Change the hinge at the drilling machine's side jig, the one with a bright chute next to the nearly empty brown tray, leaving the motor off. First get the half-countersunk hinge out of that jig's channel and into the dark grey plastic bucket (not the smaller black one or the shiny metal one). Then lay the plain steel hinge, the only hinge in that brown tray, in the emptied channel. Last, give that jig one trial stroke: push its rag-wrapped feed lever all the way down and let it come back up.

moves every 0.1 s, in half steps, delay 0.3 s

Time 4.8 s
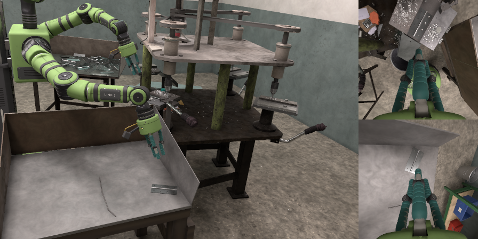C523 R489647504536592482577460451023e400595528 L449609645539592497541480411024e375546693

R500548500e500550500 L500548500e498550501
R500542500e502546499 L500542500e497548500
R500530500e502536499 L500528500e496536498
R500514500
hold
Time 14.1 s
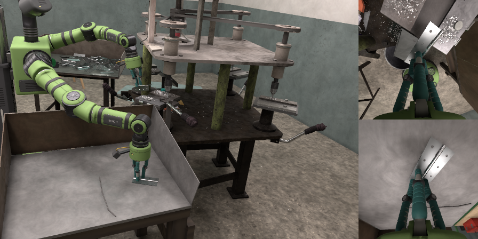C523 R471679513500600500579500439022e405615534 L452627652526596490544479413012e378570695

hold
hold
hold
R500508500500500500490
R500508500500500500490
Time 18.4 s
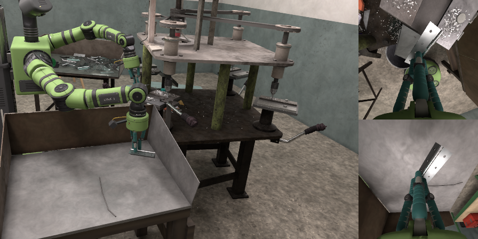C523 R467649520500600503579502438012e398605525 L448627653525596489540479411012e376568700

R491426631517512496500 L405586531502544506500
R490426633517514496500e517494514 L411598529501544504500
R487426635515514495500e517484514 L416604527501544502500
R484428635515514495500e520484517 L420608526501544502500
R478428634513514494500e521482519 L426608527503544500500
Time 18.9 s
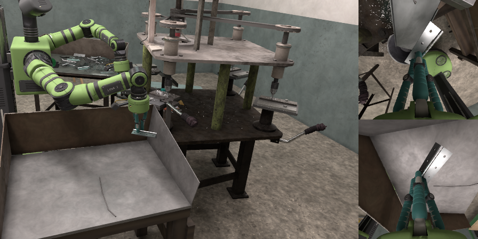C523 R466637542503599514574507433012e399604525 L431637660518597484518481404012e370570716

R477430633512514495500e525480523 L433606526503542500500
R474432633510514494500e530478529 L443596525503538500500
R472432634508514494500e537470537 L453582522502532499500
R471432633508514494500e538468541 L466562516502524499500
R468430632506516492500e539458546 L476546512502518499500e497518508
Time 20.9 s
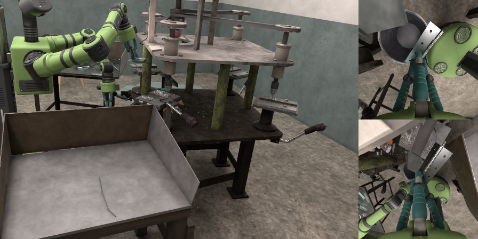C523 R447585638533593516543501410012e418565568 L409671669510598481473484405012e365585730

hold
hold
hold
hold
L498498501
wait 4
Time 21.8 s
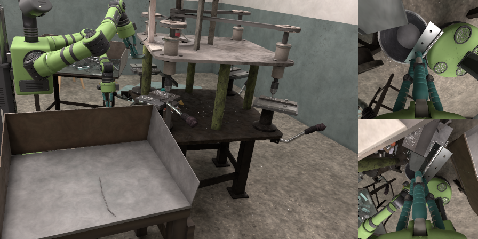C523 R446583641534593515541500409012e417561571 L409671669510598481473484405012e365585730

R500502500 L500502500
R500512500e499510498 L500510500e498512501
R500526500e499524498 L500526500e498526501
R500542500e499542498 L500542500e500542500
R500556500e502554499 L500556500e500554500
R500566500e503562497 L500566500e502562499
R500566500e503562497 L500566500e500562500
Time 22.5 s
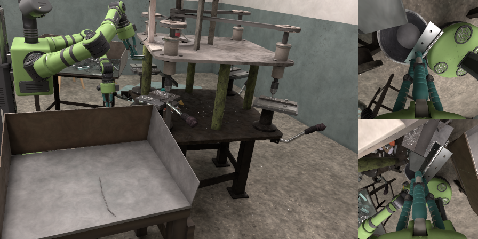C523 R446585641534593515541499409012e417563571 L409673669510598481473484405012e364586730

R500562500e502560499 L500562500e500560500
R500558500e500558500 L500558500e500558500
R500558500e500558500 L500558500e500558500
R500556500e500556500 L500556500e498556501
R500556500e500556500 L500556500e500556500
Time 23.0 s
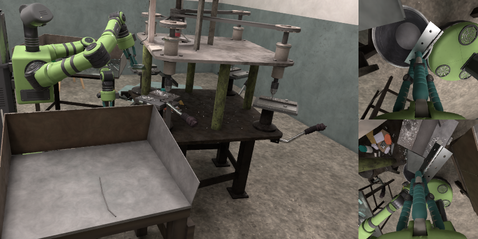C523 R446597641534593515541499409012e417574571 L409685669510598481473484405012e365597730

R499556498e500556500 L500556500e498556501
R499556498e500556500 L500554500e498556501
R500554500e500556500 L500554500e498554501
R500552500e498554501 L500552500e498554501
R500554500e498556501 L500556500e498556501
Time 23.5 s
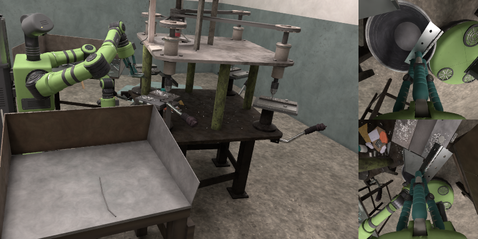C523 R446608641534593515541499409012e417585571 L409696669510598481473484405012e365608730

R500556500e498558501 L500556500e498558501
R500550500e497556503 L500550500e497554503
R500538500e497544503 L500538500e497544503
Re497528503
hold
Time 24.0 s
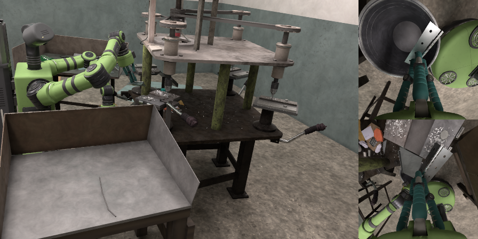C523 R446619641534593515541499409012e417596571 L409707669510598481473484405012e365619730

hold
hold
hold
R503500503496500498500 L501512502502502499500
R507500505494500500500 L501524504504504499500
R513500510489498499500 L504546507508508501500
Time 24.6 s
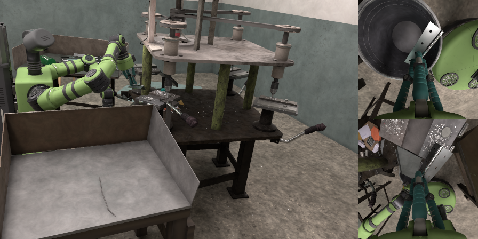C523 R446622641534593515541500409012e417601571 L409710669510598481473484405012e364625730

R520500514486498499500e496484535 L506568510511510501500
R523502517483496499500e493478541 L510594512516514500500
R524502519483496499500e490474543 L513614515518516500500
R521504516484496500500e491480539 L514630517521520497500
R519504513487498500500e492484531 L517640517521520497500
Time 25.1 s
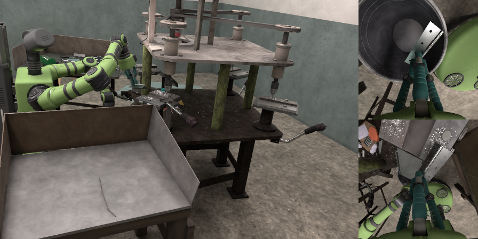C523 R448622643534593510542494410012e417600574 L410718670509598485469488406012e366627728

R512504508493498501500e494490521 L517646517521522497500
Re495494510 L517648514520520496500e516610444
L516648513519520494500e507616444
L516648510518520493500
L515648508513520491500
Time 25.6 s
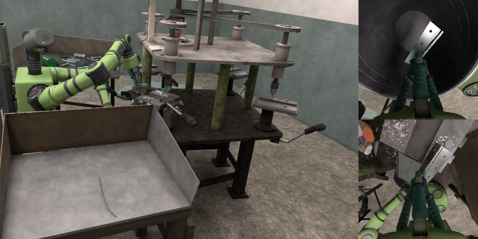C523 R451623646534594503544487411012e415596582 L413743673508600497457501410012e373641719

L514648507512520490500e478624434
L510646505511520488500e467624431
L504640505510520487500
L501624502508518485500
L498606501507516486500
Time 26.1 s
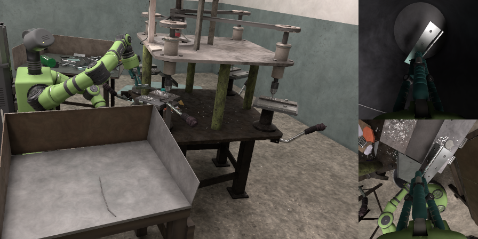C523 R452623646534594503544487411012e415596582 L416772675513599505446512416012e373663707

L500580500504512489500
L498558501502510490518
L500534500
hold
hold
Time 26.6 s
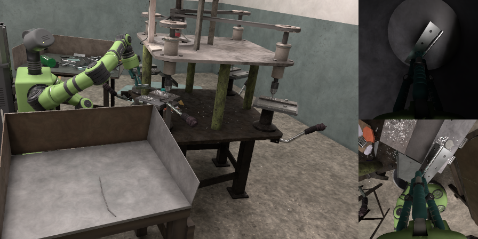C523 R452623646534594503544487411012e415596582 L416793675521597508439520423012e365683693

hold
hold
hold
hold
hold
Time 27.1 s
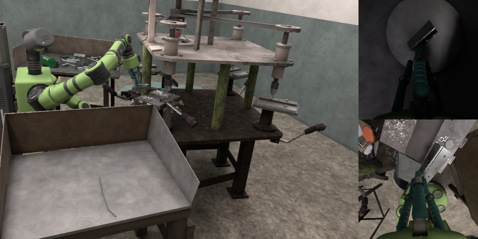C523 R452623646534594503544487411012e415596582 L416796675524597508438521425030e363687689

hold
hold
hold
hold
hold
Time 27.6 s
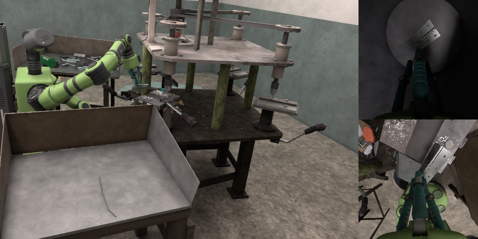C523 R452623646534594503544487411012e415596582 L416796675524597508438521425030e363687689

L502488499501498502500
L503474497501494502500
L503450497501490504500
R501500502 L502430499501486507500
R508504506496500501500 L502400499502480509500
R519508513491500505500 L500378500501476510500
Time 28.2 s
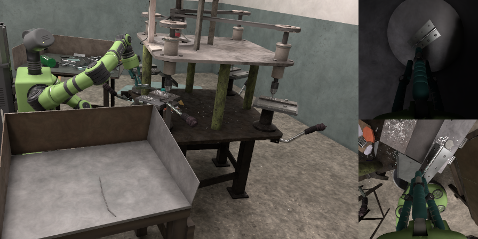C523 R452623646534594503544487411012e415596582 L417794675523597509439521424030e364686690

R535514523485502507500 L496358501499472508500
R550518531479502510500 L491348502495468507500
R558522537477502510500 L489346502493466504500
R555526537477502510500 L489350502489464502540
R542532527481500506500 L489364502489466502540
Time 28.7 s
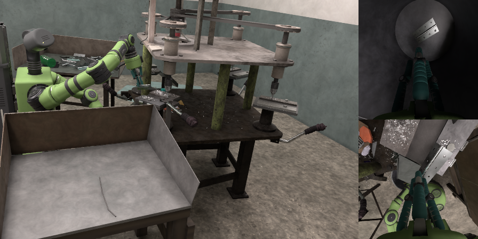C523 R455624648531595498544484412012e415596586 L417774675517598512449519416030e371671702

R526536515 L491384502489470499539
R511536501 L493412501492476499500
R501534492497500500500 L496436501493482498500
R495532488 L497462500
R492530488
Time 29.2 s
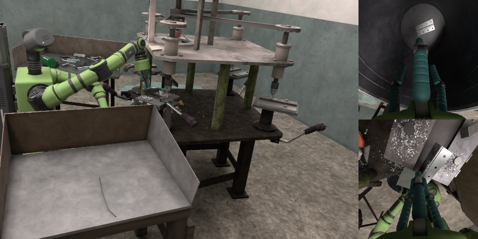C523 R464630653526596486545475414012e413600606 L415748676514599508469513406071e373652716

R495534491 L502494499498498501500
R495528491 L500500500
R496518495501500502500
R497514497
R500510500
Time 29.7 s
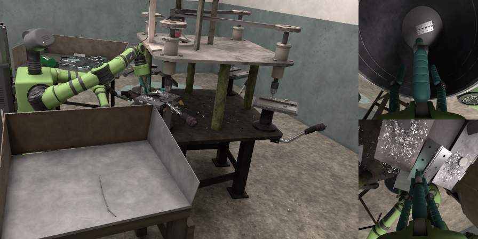C523 R463636651526595485545474414012e416602602 L414741676514599507475510404071e372647720

hold
hold
hold
R500506500500500500510
R500508500500500500508
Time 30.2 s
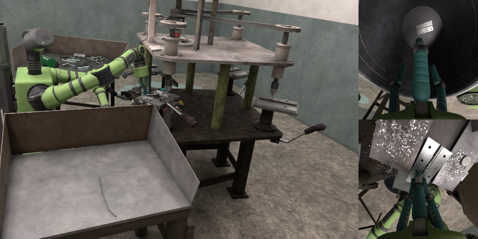C523 R462638651525596485545475414012e417603600 L414741676514599507475510404071e372647720

R502508499
hold
R506506498504500499500
R509506495507500496500
R515504490513500494500e507496459
R521502485518500490500
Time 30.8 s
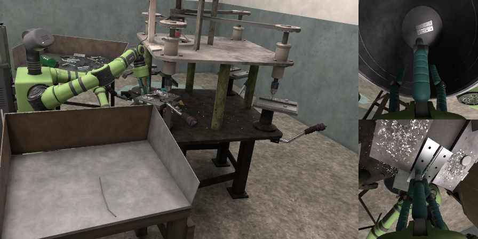C523 R462638651526596485545475414020e417603600 L414741676514599507475510404071e372647720

R528502481517500489500
R531504478517500489500
R534508479511502491500
R536508477508502494500
R533510480503500495500
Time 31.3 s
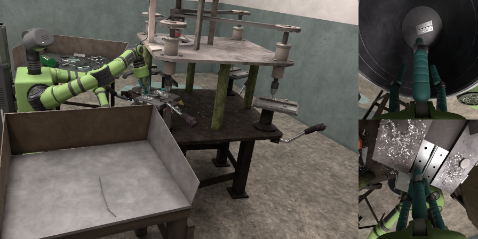C523 R464637650530595493544480413020e418603593 L414741676514599507475510404071e372647720

R527510482502500496500
R521510487
hold
R509506495
R504500499
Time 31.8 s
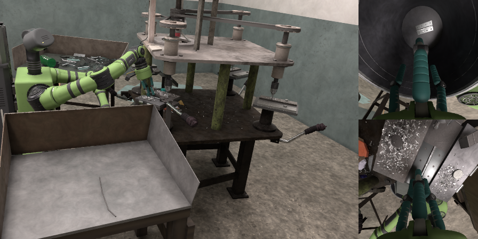C523 R469637646534594498543483411020e419603588 L414741676514599507475510404071e372647720

R497488500
R489474499
R475458498
R461448497502500499500
R451450495
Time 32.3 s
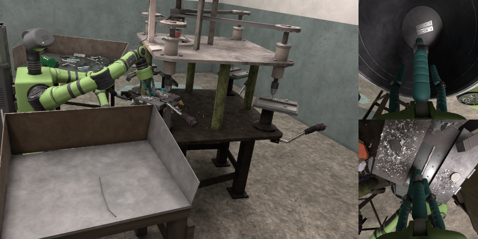C523 R470637645535594498543482411020e419604587 L414741676514599507475510404071e372647720

R447454493
R452464493502500499500
R464474494
R479486497
hold
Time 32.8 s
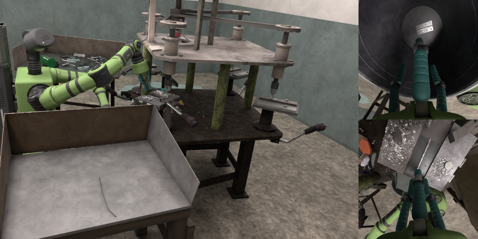C523 R463628645535594499543483411020e417599585 L414741676514599507475510404071e372647720

hold
R497498500
hold
hold
L500498500
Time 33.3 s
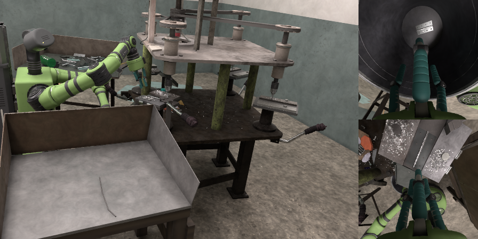C523 R459625644536593499542483411020e416598584 L414741676514599507475510404071e372647720

R500492500e496486498 L500490500e502490499
R500476500e496470498 L500476500e502474499
R500456500e496452501 L500456500e500456500
R500438500e497442503 L500438500e501442502
R500432500e498438504 L500432500e500436503
R500432500e498438504 L501432502e500434503
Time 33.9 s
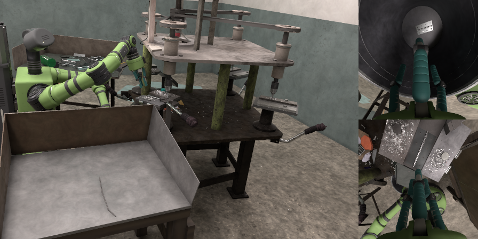C523 R459624644536593499542483411020e416596584 L414740676514599507475510404071e372646720

R500438500e498440501 L500438500e500440500
R500444500e500442500 L500444500e500444500
R500452500e502446496 L500450500e500448497
R500464500e503456495 L500464500e500460497
hold
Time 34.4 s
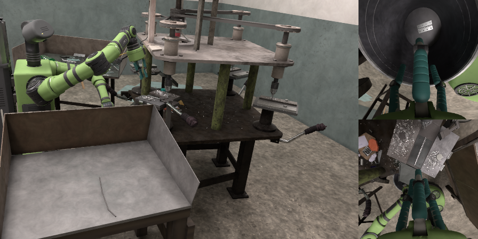C523 R459611644536593499542483411020e415585584 L414728676514599507475510404071e372635720

hold
hold
hold
hold
R504500489499496498480
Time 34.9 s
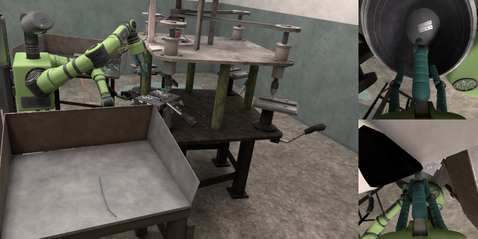C523 R458605644536593499543483411020e415577583 L414721676514599507475510404071e372628720

R509504474499492496500
R517508446498484494500
R526512423495474491500
R538516397492466488500
R548518380488460486500e494534379
R560518370484456485500e488536381
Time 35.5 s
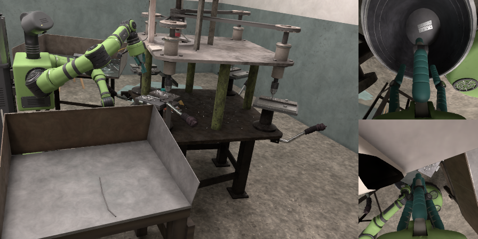C523 R460605641537593500545482413002e416578580 L414721676514599507475510404071e372627720

R569516368481456484500e483536391
R577514371479456484500e482536408
R585514375477456485500e483534425
R590512378473458487500
R596510381471458488500
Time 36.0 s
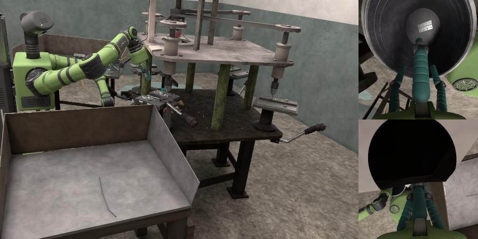C523 R469608619545589504564471428002e415584559 L414721676514599507475510404071e372627720

R601510385468460488500
R605512389467460489500
R608516389465462490500
R608518392467464492500
R608524395465468493500e516506528
